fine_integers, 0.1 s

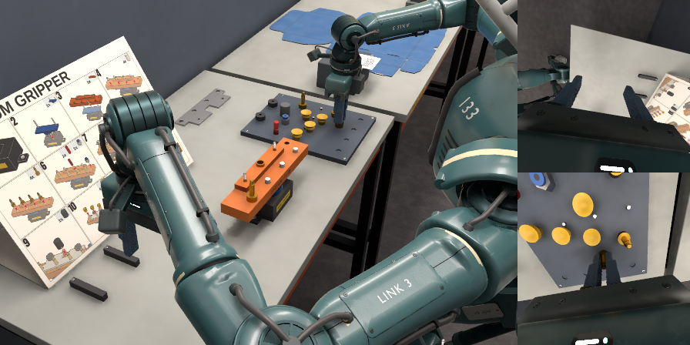R 423 -323 26, 0 0 -100, 0 -100 0, 8. L 435 362 171, 1 1 -100, 100 -2 1, 76. Base. Camera 75 758 699, 37 -71 -60, -89 -46 0
42344,-32333,2643,31412,39,-16,849,43500,36185,17141,-22418,-21969,-291,7590,0,0,0

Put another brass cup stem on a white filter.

42320,-32284,3049,31412,33,2,47,43500,36189,17142,-22417,-21970,-291,7590,-10,-12,-3
